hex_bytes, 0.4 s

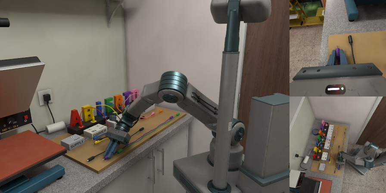R -176 536 891, -44 65 -61, -81 0 59, 13. Base. Camera 568, -1 29 96, 100 2 0

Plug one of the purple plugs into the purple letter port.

92481667192F7626DAFF1800800800
